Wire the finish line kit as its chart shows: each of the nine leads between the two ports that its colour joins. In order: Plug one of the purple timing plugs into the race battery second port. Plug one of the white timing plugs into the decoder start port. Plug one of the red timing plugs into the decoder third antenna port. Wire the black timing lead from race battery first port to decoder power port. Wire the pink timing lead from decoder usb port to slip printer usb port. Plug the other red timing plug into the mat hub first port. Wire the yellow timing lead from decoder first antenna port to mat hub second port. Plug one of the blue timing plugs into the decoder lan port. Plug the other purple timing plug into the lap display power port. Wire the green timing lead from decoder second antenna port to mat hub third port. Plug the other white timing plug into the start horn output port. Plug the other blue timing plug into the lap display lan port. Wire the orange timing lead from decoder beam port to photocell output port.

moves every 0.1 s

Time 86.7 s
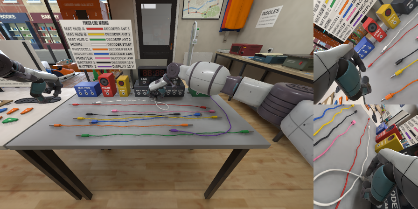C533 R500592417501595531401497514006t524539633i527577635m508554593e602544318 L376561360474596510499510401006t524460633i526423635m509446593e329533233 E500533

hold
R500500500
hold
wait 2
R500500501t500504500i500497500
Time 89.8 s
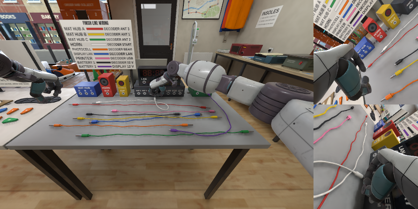C533 R500591424501595531401496514000t524548633i528565635m509554585e597544320 L376561360474596510499510401006t524460633i526423635m509446593e329533233 E500533

hold
Rt500501500i500499500m500500501
Rt500497500i500504500m500500503
Rt500494500i499509500m500498505
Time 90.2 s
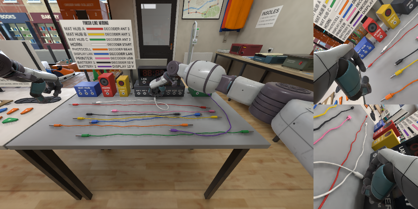C533 R500591424501595531401496514000t524547633i528568635m509554587e597544320 L376561360474596510499510401006t524460633i526423635m509446593e329533233 E500533

Rt500494500i499509500m500499505
Rm500501505
hold
R500500499
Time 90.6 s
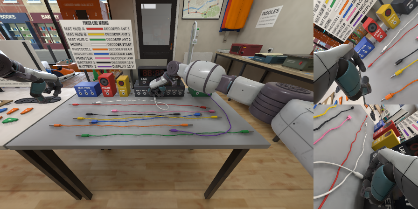C533 R500591424501595531401496514002t524542633i527575635m509554593e597544320 L376561360474596510499510401006t524460633i526423635m509446593e329533233 E500533

R500499499
R500496499
R500492498
R500487498501500500500t500497501i499502500
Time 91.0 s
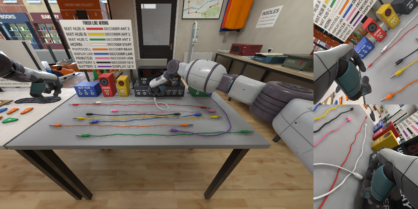C533 R500589423501595531401496514003t524542633i527575635m509555593e597544320 L376561360474596510499510401006t524460633i526423635m509446593e329533233 E500533

R500481499503500500500
R501478499507500500500i500502500
R500477497510501500500t500499500e516487493
R500478494512501500500e520486491
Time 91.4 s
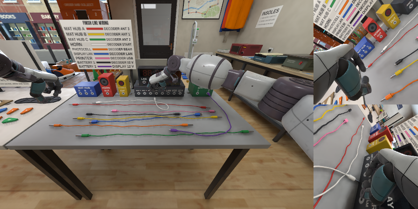C533 R500579423502591541401495515007t524539633i526578635m509555593e601540318 L376561360474596510499510401006t524460633i526423635m509446593e329533233 E500533

R500478492514500500500e521488490
R500484493511500500500e517493491
R500491497e507496496
hold
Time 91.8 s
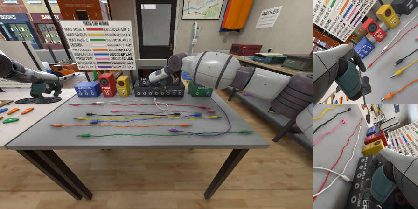C533 R500574421502585552401493514007t524539633i526578635m509555593e607536316 L376561360474596510499510401006t524460633i526423635m509446593e329533233 E500533

hold
hold
hold
R500505496496500501500
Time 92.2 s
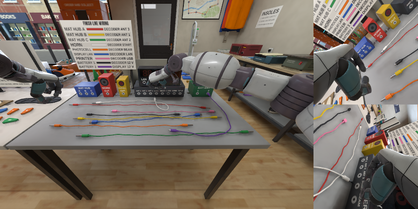C533 R500574421502586552401493514007t524539633i526578635m509555593e607536315 L376561360474596510499510401006t524460633i526423635m509446593e329533233 E500533

R500512493491499501500
R500519494487499500500
R500522495486499500500
R499525496489500500500
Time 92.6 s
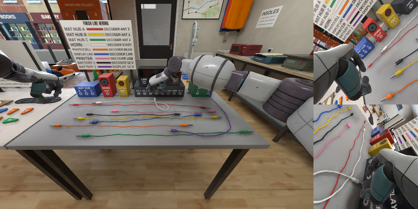C533 R500583417500593536401495514007t524539633i526578635m509555593e604540317 L376561360474596510499510401006t524460633i526423635m509446593e330533233 E500533

R500526497492500500500e494509503
R500522498
R500517499
R500509500
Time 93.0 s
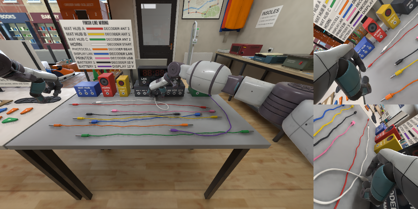C533 R500591417500595531401496514007t524539633i526578635m509555593e603543318 L376561360474596510499510401006t524460633i526423635m509446593e329533233 E500533

R500503500
hold
hold
R499500501500500499500t500502500i500498500
R499499501t500505500i500495500
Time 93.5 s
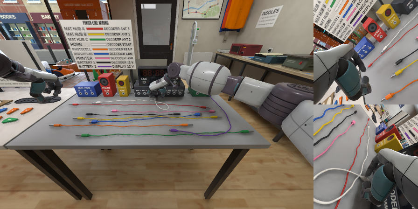C533 R500591417501595531401496514006t524540633i527577635m509555593e602544318 L376561360474596510499510401006t524460633i526423635m509446593e329533233 E500533

R499499501t500505500
Rt500504500i501495500
R501500501t500503500i501495500
Rt500503500i501495500
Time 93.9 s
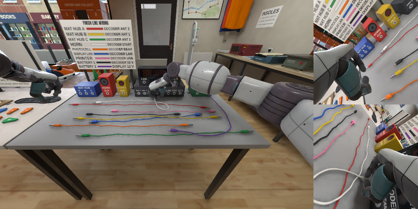C533 R500591417501595531401497514000t524545633i527570636m509555593e602543318 L376561360474596510499510401006t524460633i526423635m509446593e329533233 E500533

R501500502t500503500i500495500
R500501503t500504500i500496500
R500501506t500504500
R500500508t500500499
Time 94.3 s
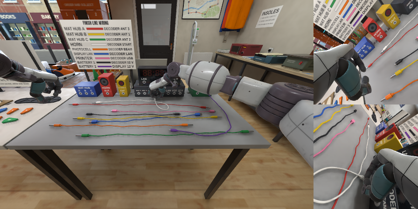C533 R500591419501595531401497514000t524549634i528566636m509555593e601544318 L376561360474596510499510401006t524460633i526423635m509446593e329533233 E500533

R500499509t501504497i501494497m500500498
R500500509t501502498i501497498m500499496
R500500509t501504498i501496498
R500500509t500502499i500498499m500500496
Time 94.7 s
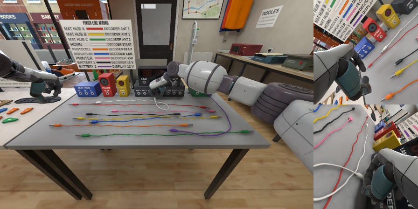C533 R500591422501595531401497514000t524549633i528565635m509554590e598544320 L376561360474596510499510401006t524460633i526423635m509446593e329533233 E500533

R500500509m500500496
R500500509m500500496e492497503
R500500506t500501499i500499499
R501500504500501499500
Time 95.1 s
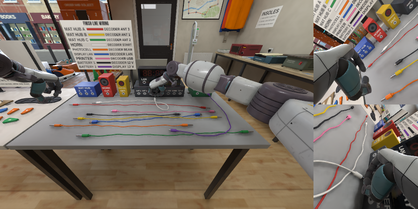C533 R500591425501595531401497513000t524548633i528565635m508554585e595545321 L376561360474596510499510401006t524460633i526423635m509446593e329533233 E500533

R501500504m500501500
R501500503499501500500
R501500500
R501500497
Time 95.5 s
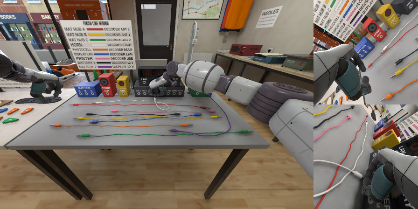C533 R500591425501595531401497513000t524548632i528565635m508555585e596544321 L376561360474596510499510401006t524460633i526423635m509446593e329533233 E500533

R501500497
hold
R500500499
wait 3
Rt500501500i501500500m500500501
R500500499t500497500i499504500m500500503
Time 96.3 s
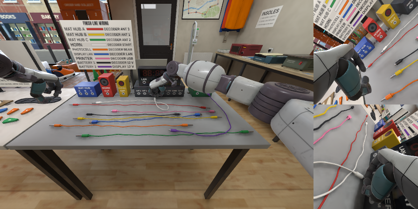C533 R500591424502595531401497514000t524548632i528565635m508555585e596544320 L376561360474596510499510401006t524460633i526423635m509446593e329533233 E500533

Rt500494500i499509500
Rt500493500i498509500m500500507
Rm500500503
Rt500498501m500500503
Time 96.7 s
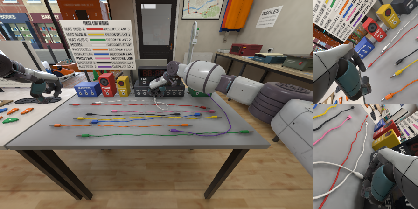C533 R500591424502595531401497514003t524542633i527575635m508554591e596544320 L376561360474596510499510401006t524460633i526423635m509446593e329533233 E500533

Rm500500502
R500499499
R500496499
R500492498
R500487498501500500500t500498500i499503500
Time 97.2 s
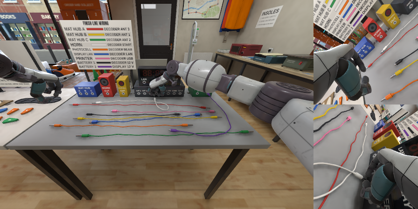C533 R500590423502595531401497514004t524541634i526575635m508554593e597543320 L376561360474596510499510401006t524460633i526423635m509446593e329533233 E500533

R500481499504500500500i500503500
R500478499507500500500i500502500e510487496
R500477497510501500500
R500477494512501500500
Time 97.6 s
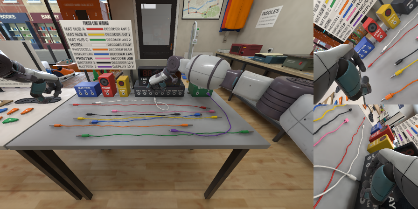C533 R500581423502592539401496515007t524539633i526578635m508554593e601539318 L376561360474596510499510401006t524460633i526423635m509446593e329533233 E500533

R500479492514500500500
R500483493511500501500
hold
R499499499501500500500
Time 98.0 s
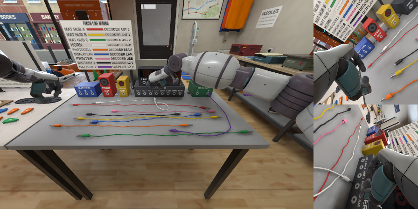C533 R500574421502585552401493515007t524539633i526578635m508554593e607536316 L376561360474596510499510401006t524460633i526423635m509446593e329533233 E500533

hold
hold
R500499497497496501500
R499499496494492502500
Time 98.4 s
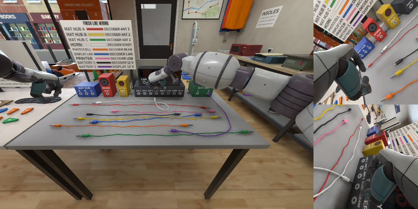C533 R500574420501586551401494513007t524539633i526578635m508554593e607537316 L376561360474596510499510401006t524460633i526423635m509446593e329533233 E500533

R498507502491490502500
R497515509490490501500
R497518512491491501500e476511511
R498514511494494501500
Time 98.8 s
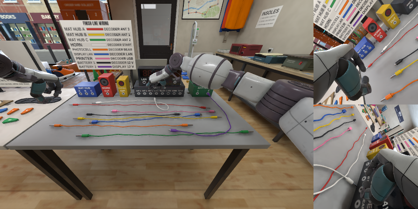C533 R499579422492592539400492499007t524539633i526578635m508554593e600542319 L376561360474596510499510401006t524460633i526423635m509446593e329533233 E500533

R500507507
R500502502
R501500500500500500500
hold
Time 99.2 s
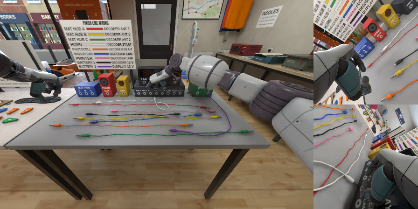C533 R498580424491593537400491497007t524539633i526578635m508554593e597543320 L376561360474596510499510401006t524460633i526423635m509446593e329533233 E500533

hold
hold
hold
R499507496506501500500
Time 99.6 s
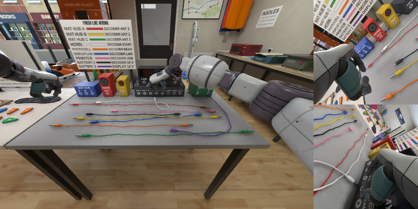C533 R498581424491593537400491497007t524539633i526578635m508554593e597543320 L376561360474596510499510401006t524460633i526423635m509446593e329533233 E500533

R499515493512502500500
R499521492516503500500
R499520492516503501500
R498522492516503501500
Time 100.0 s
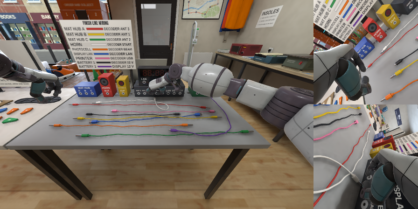C533 R498587422493583555400492500007t524539633i526578635m508554593e607547316 L376561360474596510499510401006t524460633i526423635m509446593e329533233 E500533

R499522494515503501500e518508490
R499521496510501500500e511506493
R499518498505500500500e504507497
R500511499e501506499
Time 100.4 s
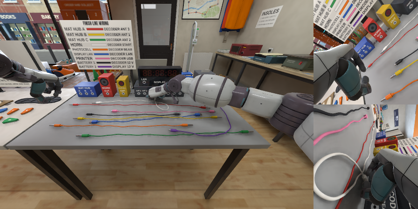C533 R497596421494574567400492501007t524539633i526578635m508554593e611550313 L376561360474596510499510401006t524460633i526423635m509446593e329533233 E500533

Re502501499
Rt501504500i500496500
Rt501505500i500495500
hold
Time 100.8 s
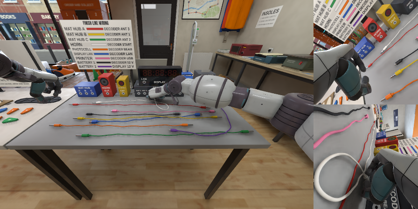C533 R497596421494574567400491501003t523542633i526577636m508554593e612550313 L376561360474596510499510401006t524460633i526423635m509446593e329533233 E500533

Ri501495500
Rt501498501i501495500
R501504501t501500500i501497499
Rt501506497i501493496m500500497
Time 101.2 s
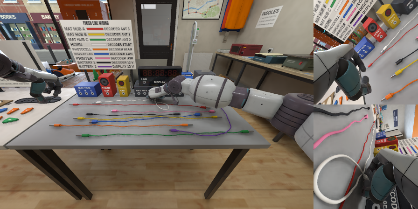C533 R497595421494574567400491501001t524543633i527574636m508554593e612550313 L376561360474596510499510401006t524460633i526423635m509446593e330533233 E500533

Rt502511494i502489494m500499496
Rt502512494i502488494m500499496
Rt502512494m500500496
Ri502487494m500500496
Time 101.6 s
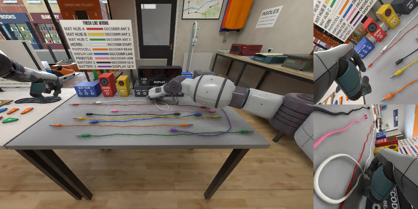C533 R497596421494574567400491501000t524545632i527573635m509554588e612550313 L376561360474596510499510401006t524460633i526423635m509446593e329533233 E500533

Rm500500496
Rm500500496
R501502500
R501498499m500500496
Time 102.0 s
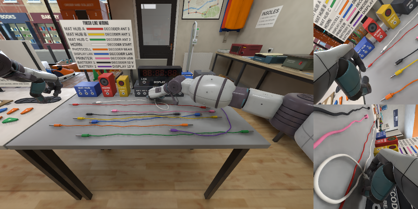C533 R497595421494574567400491501000t524545632i527573635m509554583e612550313 L376561360474596510499510401006t524460633i526423635m509446593e329533233 E500533

R501492497500500499500
R501483494500501498500t501511495i502489494m500501497
R501474492499501496500t500507497i501493497m500501498
R501467493499501495500t500505498i501495498m500501498
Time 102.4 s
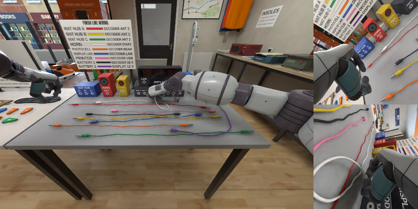C533 R498589418497574567400494502000t524545633i527573635m509555579e613546312 L376561360474596510499510401006t524460633i526423635m509446593e329533233 E500533

R502468495499501495500t500506497i501494497m500501499e499475501
R503473497499501496500t500505498
R503482499t501505498
hold
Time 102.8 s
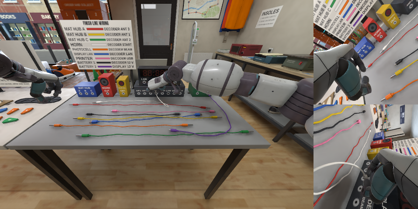C533 R499578417502575566400500503000t524544633i527573636m509556578e613538313 L376561360474596510499510401006t524460633i526423635m509446593e329533233 E500533

hold
hold
hold
hold
R501507499500500499500
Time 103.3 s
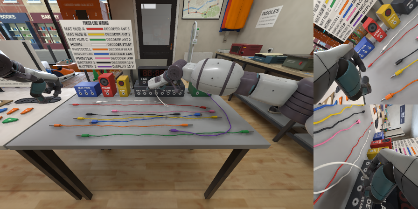C533 R499578417502575566400500503000t524544633i527573635m509556578e613538313 L376561360474596510499510401006t524460633i526423635m509446593e329533233 E500533

R501515499
R502523500t500507497i501493497
R503524503
R503520507e498507501
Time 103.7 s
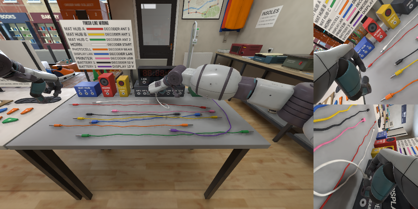C533 R500586417502575566400501503000t524545633i527573636m509556578e613542312 L376561360474596510499510401006t524460633i526423635m509446593e329533233 E500533

R501511510
R500504509
R500502507
R501500507
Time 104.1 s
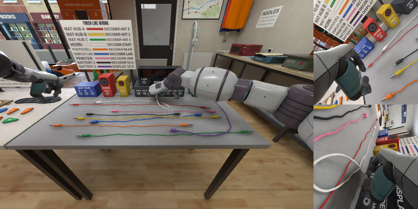C533 R500589421502575566400500503000t524545633i527573636m509556578e611543313 L376561360474596510499510401006t524460633i526423635m509446593e330533233 E500533

R500500507500501500500
R500500508
R499500507
R500500504
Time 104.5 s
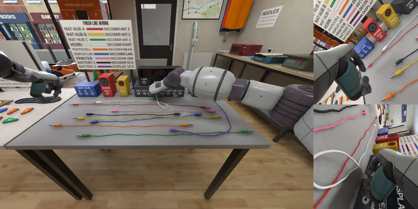C533 R500589424503575566400500504000t524545633i527573636m509556578e609544315 L376561360474596510499510401006t524460633i526423635m509446593e329533233 E500533

Rt501508497i502492496
Rt501510496i502490495
Rt502511495i502489495
Rt502512494i502488494
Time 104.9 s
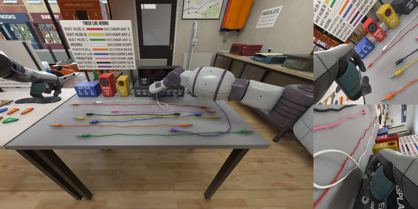C533 R500589424503575566400500504000t524545633i527573636m509556578e609544315 L376561360474596510499510401006t524460633i526423635m509446593e329533233 E500533

Rt501510495i501490495
R501500501t500503498i500497498
R501500500t500499500i500501500
R501501499
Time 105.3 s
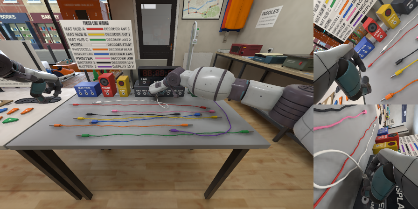C533 R501589424503575566400500504000t524544633i527573635m509556578e609544315 L376561360474596510499510401006t524460633i526423635m509446593e329533233 E500533

R500502499t500499500i500501500
R500504499t500499500i500501500
R499504499t500497500i500503500
R500503500t500497500
